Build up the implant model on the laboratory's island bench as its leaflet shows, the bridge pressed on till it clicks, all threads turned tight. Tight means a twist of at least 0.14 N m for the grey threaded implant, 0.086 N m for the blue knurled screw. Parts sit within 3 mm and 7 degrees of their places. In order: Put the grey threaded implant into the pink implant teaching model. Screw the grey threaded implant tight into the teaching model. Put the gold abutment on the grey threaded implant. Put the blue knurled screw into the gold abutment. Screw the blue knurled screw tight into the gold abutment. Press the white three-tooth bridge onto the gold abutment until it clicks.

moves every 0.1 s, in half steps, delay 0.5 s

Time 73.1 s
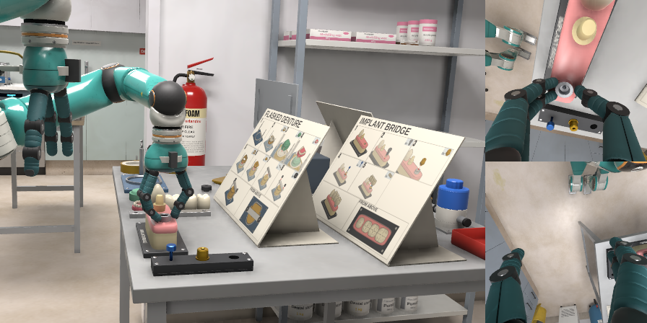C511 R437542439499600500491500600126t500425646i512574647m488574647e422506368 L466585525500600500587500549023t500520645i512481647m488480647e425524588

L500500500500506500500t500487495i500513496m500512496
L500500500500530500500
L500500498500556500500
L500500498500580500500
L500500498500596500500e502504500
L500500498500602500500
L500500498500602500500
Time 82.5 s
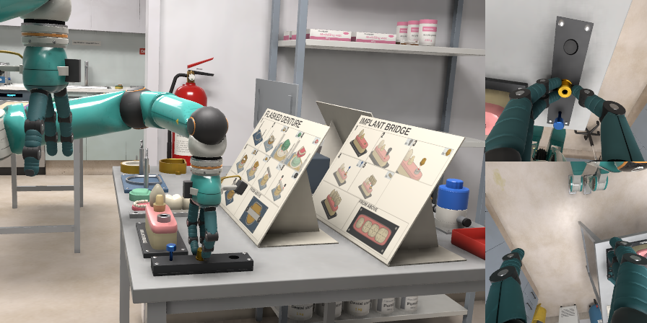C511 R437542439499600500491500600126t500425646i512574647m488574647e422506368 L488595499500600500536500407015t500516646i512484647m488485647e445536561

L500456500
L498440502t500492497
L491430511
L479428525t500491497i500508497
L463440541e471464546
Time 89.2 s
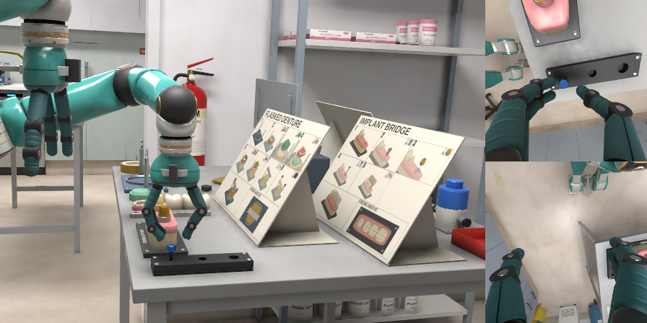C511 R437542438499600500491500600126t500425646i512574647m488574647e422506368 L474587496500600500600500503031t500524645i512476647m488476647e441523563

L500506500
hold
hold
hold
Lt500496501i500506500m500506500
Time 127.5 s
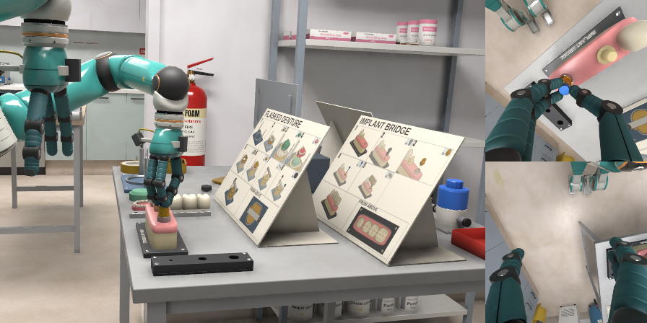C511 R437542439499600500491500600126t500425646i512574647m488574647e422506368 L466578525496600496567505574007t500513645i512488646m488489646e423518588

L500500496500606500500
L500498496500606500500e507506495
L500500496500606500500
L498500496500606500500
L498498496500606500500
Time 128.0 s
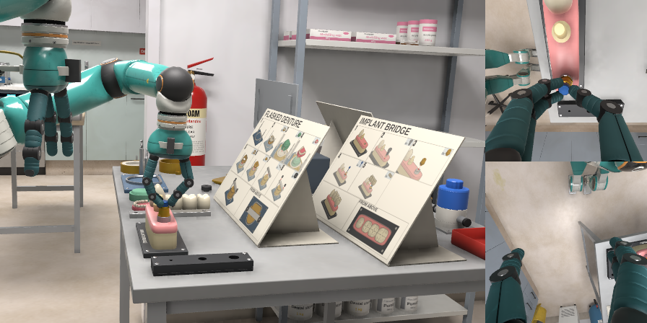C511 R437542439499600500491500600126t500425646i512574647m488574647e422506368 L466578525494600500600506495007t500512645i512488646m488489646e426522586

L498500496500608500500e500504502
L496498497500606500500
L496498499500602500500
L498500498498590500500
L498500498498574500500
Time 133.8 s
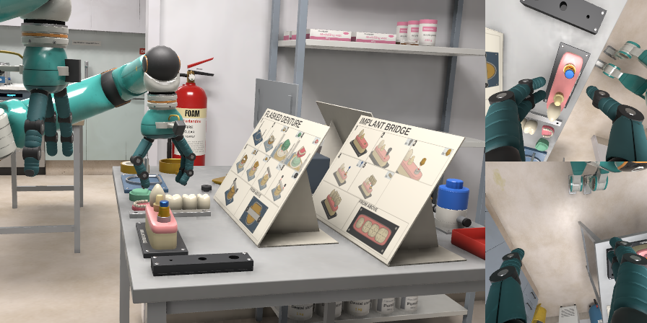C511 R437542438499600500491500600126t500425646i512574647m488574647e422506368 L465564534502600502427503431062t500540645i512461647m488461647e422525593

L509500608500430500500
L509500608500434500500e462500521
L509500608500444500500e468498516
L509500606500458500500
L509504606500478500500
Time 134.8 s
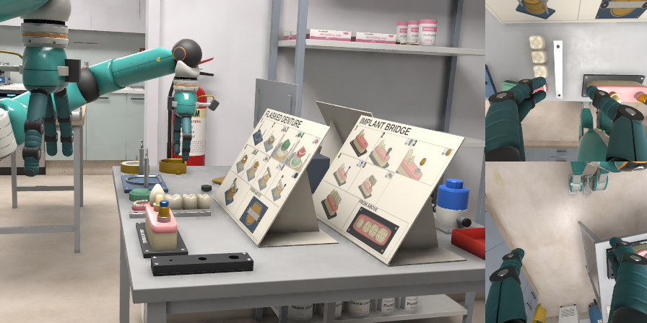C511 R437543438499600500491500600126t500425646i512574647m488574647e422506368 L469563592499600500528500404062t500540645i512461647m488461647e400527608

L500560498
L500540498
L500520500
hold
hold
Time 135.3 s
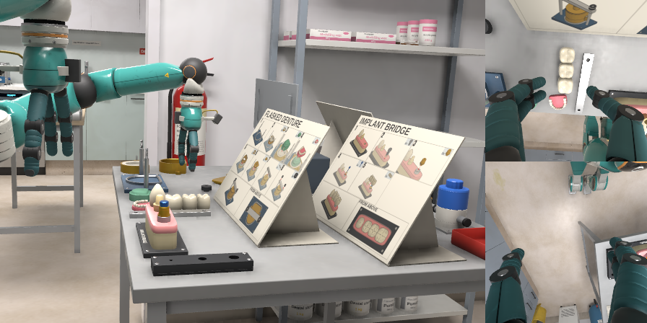C511 R437542439499600500491500600126t500425646i512574647m488574647e422506368 L470577605499600500529500404062t500540645i512461647m488461647e397532610

L500502500t500499500i500501500m500501500
L500514500t500498500i500502500m500502500
L502526500t500491499i500507499m500507499
L502536500t500497500i500502500m500503500
L502538500t500489499i500509499m500509499
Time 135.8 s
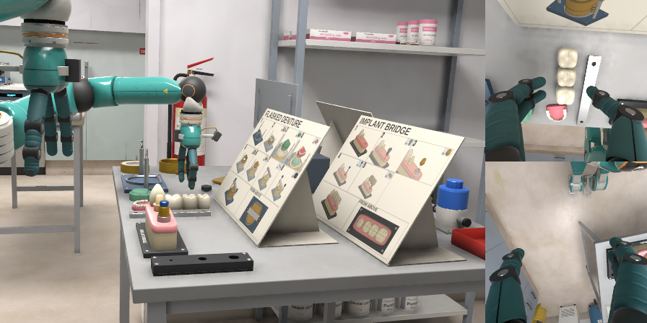C511 R437542439499600500491500600126t500425646i512574647m488574647e422506368 L470585605500600500529500404062t500540645i512461647m488461647e396533611

L500534500t500502501i500499501m500499501
L500528500500502498500i500499500m500499500
L500522500
L500514500500500500500i500498500
L500506500m500499500
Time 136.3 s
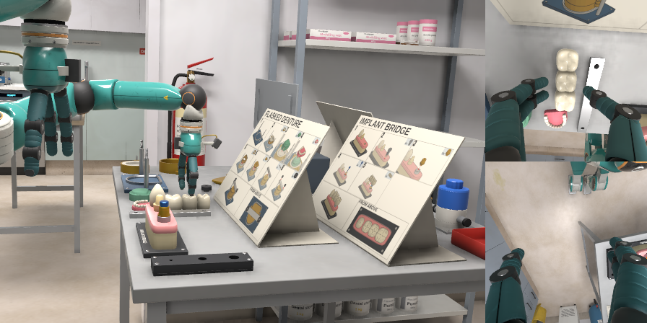C511 R437542439499600500491500600126t500425646i512574647m488574647e422506368 L471592605499600500529500404051t500534645i512466646m488466646e396535611

hold
hold
Lt500496500i500504500m500504500
Lt500495500i500505500m500505500
Lt500495500i500505500
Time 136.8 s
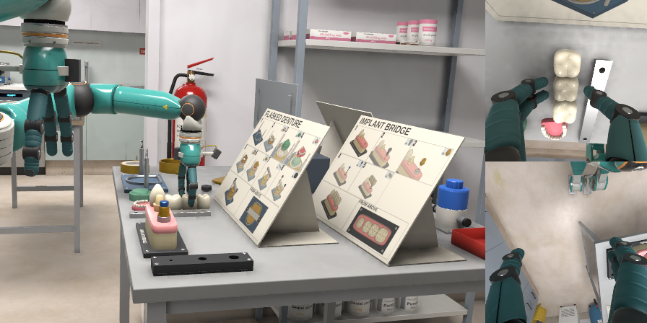C511 R437542439499600500491500600126t500425646i512574647m488574647e422506368 L471597605500600500528500404054t500536646i512465647m488465646e396536612

Lt500495500i500505500m500505500
Lt500494500i500505500m500505500
Lt500494500i500505500m500505500
Lt500494500i500505500m500505500
Lt500494500i500505500m500505500
Lt500499500i500505500m500505500
Lt500495498i500503499m500503499
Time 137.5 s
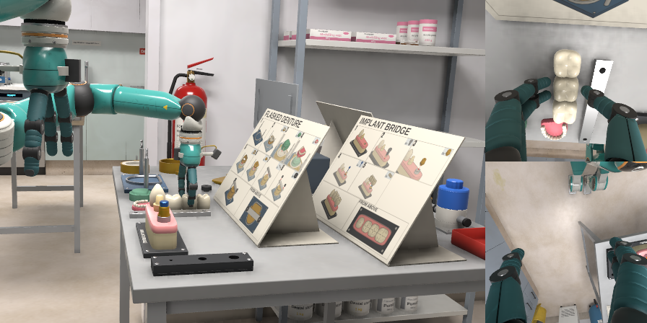C511 R437542439499600500491500600126t500425646i512574647m488574647e422506368 L471597605500600500528500404043t500530646i512470647m488470647e396536612

Lt500486495i500509497m500509497
Lt500478491i500515495m500514495
L500498500500498500500t500477491i500516495m500516495
L500480500500484500500i500517495m500516495e498490498
L500456500500470500500e500482496
L500432500500464500500
L500416500500462500500
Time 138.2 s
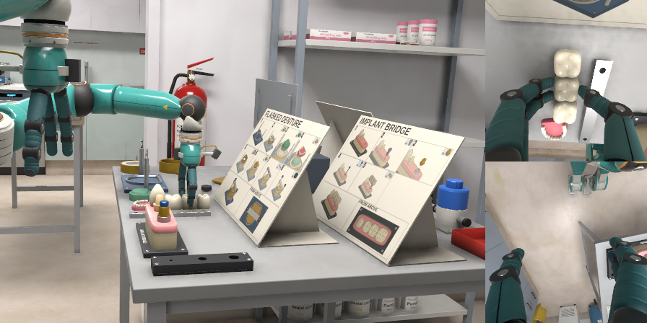C511 R437542439499600500491500600126t500425646i512574647m488574647e422506368 L471597605500600500528500404032t500525645i512475646m488476646e396536612

L502402500500462500500
L501398494500462500500
L499404474500462500500
L494416450500462500500
L491444425500462500500
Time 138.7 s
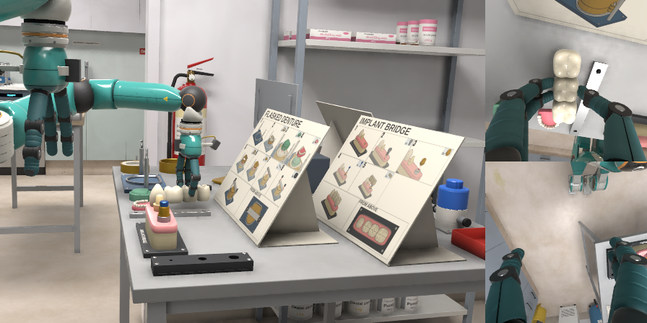C511 R437543439499600500491500600126t500425646i512574647m488574647e422506368 L471586605500600500548500412031t500524645i512476646m488476646e396532611

L490468406502462500500
L489486397500462500500e515486488
L489496395498462500500e518484486
L487500395498462502500e524486483
L487500395500462502500
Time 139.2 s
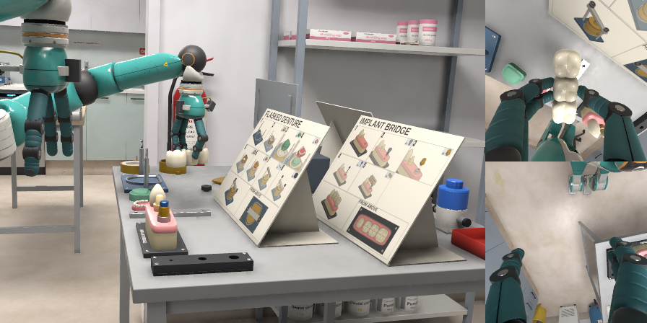C511 R437542439499600500491500600126t500425646i512574647m488574647e422506368 L470562597500600500576500435031t500524645i512476646m488476646e400527608

L489500397500462500500
L489500395498462500500
L489502395498462500500
L488506399498462500500e538484465
L489514413498462500500e532486468
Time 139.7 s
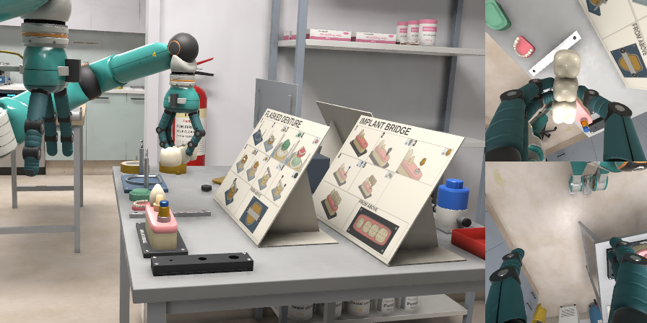C511 R437542439499600500491500600126t500425646i512574647m488574647e422505368 L467559570500600501594500465031t500524645i512476646m488476646e406524604

L491522429500462500500e529492472
L495530458500462500500e517502488
L498532486498464500500e504504500
L500520500498478500500
hold
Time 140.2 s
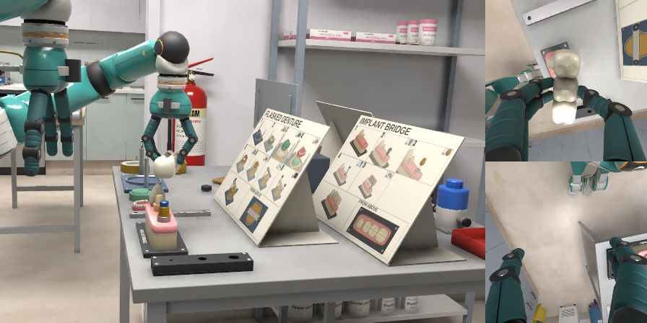C511 R437543438499600500491500600126t500425646i512574647m488574647e422506368 L464561540500600500600500503031t500524645i512476646m488476646e416520595

L500500500500498500500
hold
hold
hold
L500502500
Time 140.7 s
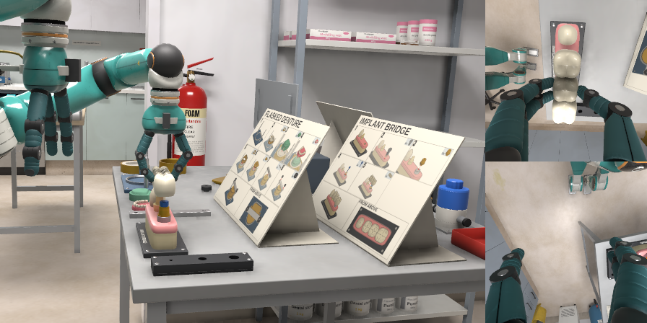C511 R437542439499600500491500600126t500425646i512574647m488574647e422506368 L463567535500600500596500526031t500524645i512476646m488476646e418521594

L500506500
L500510500
L498510500500500498500
L498510500
L500510500
L500512500
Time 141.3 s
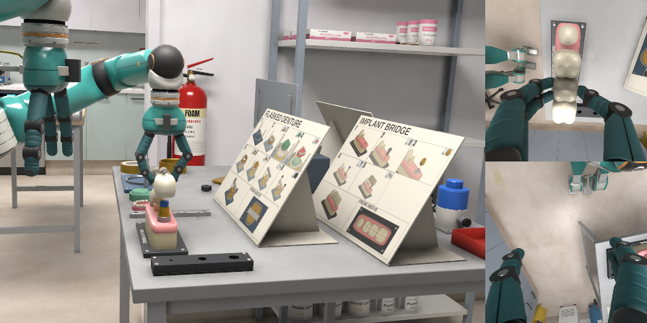C511 R437542439499600500491500600126t500425646i512574647m488574647e422506368 L463568535500600500596500527031t500524645i512476646m488476646e418521594

L500510500
L500510500
L500510500
L500510500
L500510500
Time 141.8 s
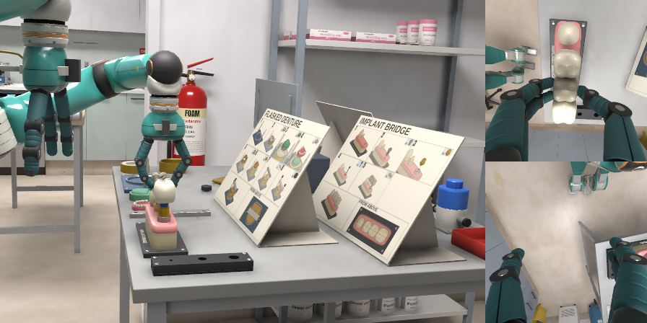C511 R437542439499600500491500600126t500425646i512574647m488574647e422506368 L463571535500600500596500527031t500524645i512476646m488476646e418522594

L500510500
L500510500
L500510500
L500508500t500479492i500517494m500517494
L500506500
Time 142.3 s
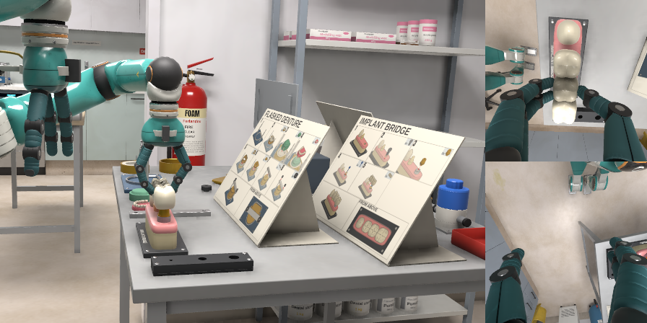C511 R437542439499600500491500600126t500425646i512574647m488574647e422506368 L463574535500600500596500527031t500524645i512476646m488476646e418523595

L500504500
hold
L500500500
hold
hold
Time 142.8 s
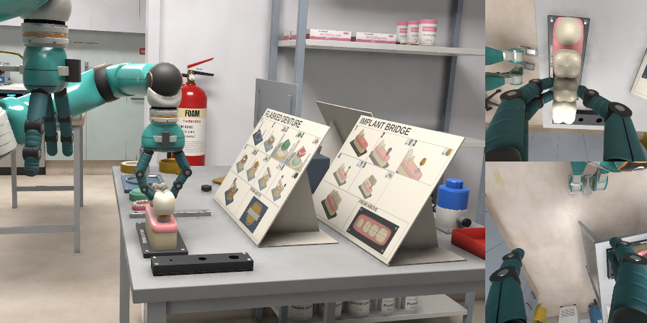C511 R437542439499600500491500600126t500425646i512574647m488574647e422506368 L463577535500600500596500527031t500524645i512476646m488476646e419524595

L500504500
L500508500
L500510500
L500512500
L500516500
L500520500
L500524500
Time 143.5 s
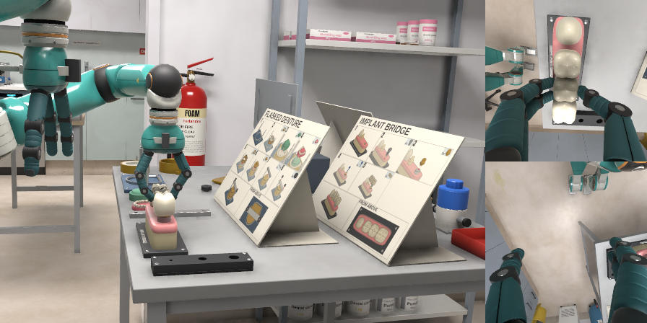C511 R437542439499600500491500600126t500425646i512574647m488574647e422506368 L463577535500600500596500527031t500524645i512476646m488476646e419525595

L500526500t500478492i500516496m500516496
L500526500
hold
hold
L500516500
L500506498
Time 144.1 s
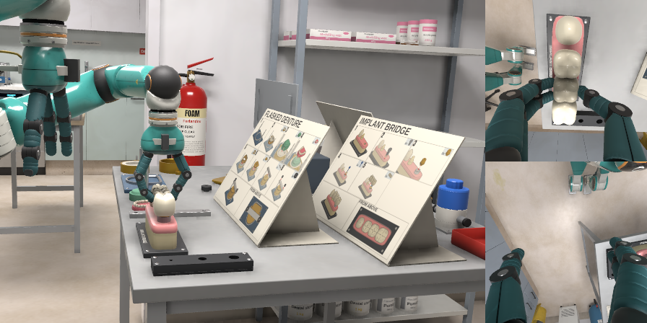C511 R436542438499600500491500600126t500425646i512574647m488574647e422506368 L463578535501600500596499527031t500524645i512476645m488476645e418525596

L500500498
L500496498
L500494498
L500492498
hold
L500492498
hold
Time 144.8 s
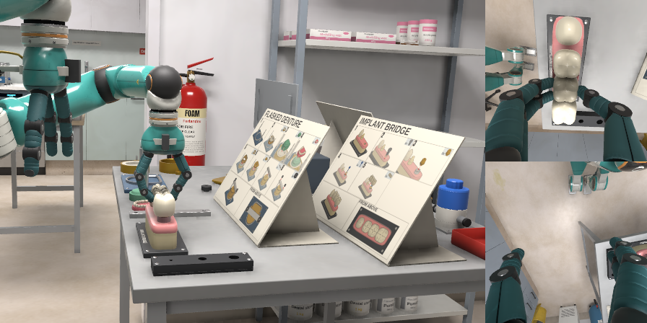C511 R437543439499600500491500600126t500425646i512574647m488574647e422506368 L463578535500600500596500527031t500524645i512476646m488476646e419525595

hold
L500496498t500489497i500509498m500508498
L500494498t500500499i500501500m500501500
L500478500t500502500i500499500m500499500
L498456500t500502500i500497500m500497500
L494436501t500504500i500496500m500495500
L484420502t500511500i500490500m500489500e487466494
L466414502t500518500i500483500m500482500e477460497
L448416500t500518500i500483500m500484500
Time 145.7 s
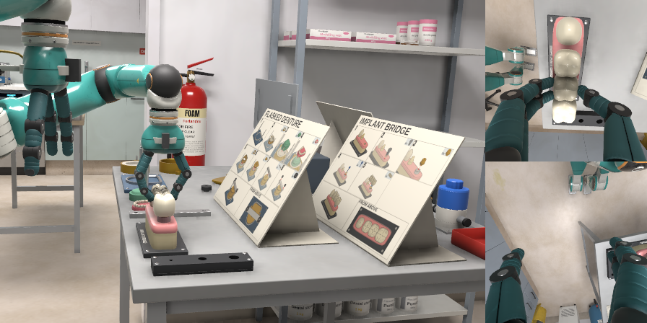C511 R437542439499600500491500600126t500425646i512574647m488574647e422506368 L463574535501600500596499527032t500525645i512475647m488475647e419524595

L439428499
L444442501
L456458501
L470472502
L484486500
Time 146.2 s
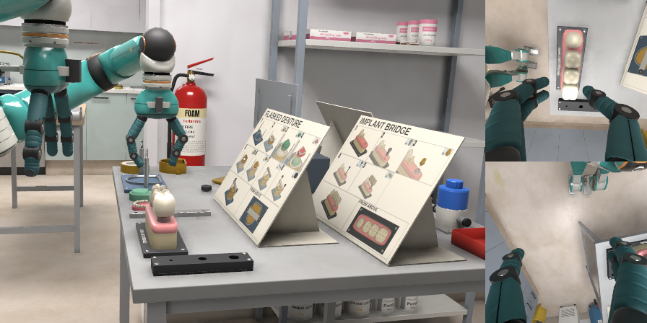C511 R437543438499600500491500600126t500425646i512574647m488574647e422506368 L456555535501600500596499527064t500541646i512460647m488459647e414516594

hold
hold
hold
hold
hold
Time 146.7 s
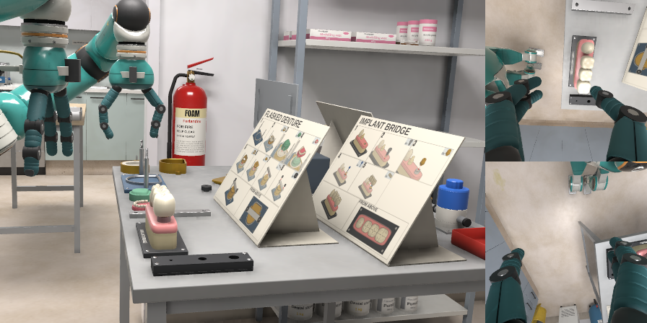C511 R437542439499600500491500600126t500425646i512574647m488574647e422506368 L445544535501600500596499527074t500546645i512455647m488455647e410513596

hold
hold
hold
hold
hold
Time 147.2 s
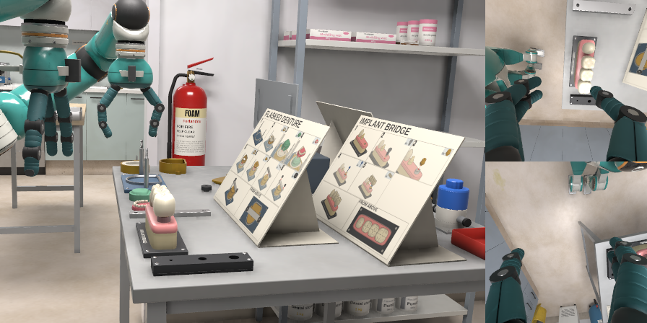C511 R437542439499600500491500600126t500425646i512574647m488574647e422506368 L445544535500600500596500527074t500546645i512455647m488455647e410513596

hold
hold
hold
hold
hold
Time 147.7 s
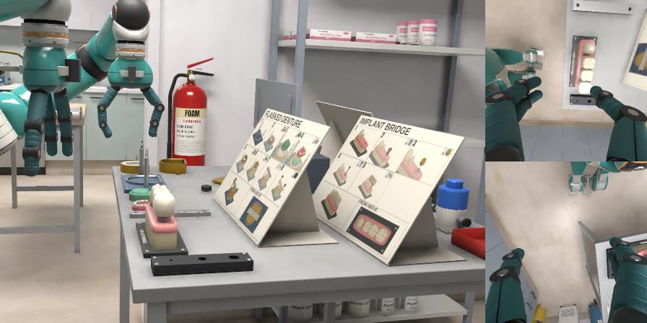C511 R437542439499600500491500600126t500425646i512574647m488574647e422506368 L445544535500600500596500527074t500546645i512455647m488455647e410513596

done
